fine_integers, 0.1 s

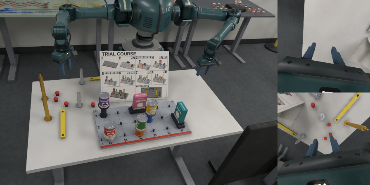R 375 -583 224, 2 3 -100, 76 -66 0, 40. L 402 254 140, -1 0 -100, 1 -100 0, 52. Base. Camera 1367 -590 934, -70 31 -65, 30 95 12
37478,-58311,22378,-28400,-12963,-556,3981,40244,25437,14008,-31399,-198,95,5235,0,0,0

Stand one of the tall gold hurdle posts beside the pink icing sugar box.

35776,-63577,22594,-28698,-12494,-314,3981,40245,25444,14004,-31397,-198,99,5235,2,-19,0
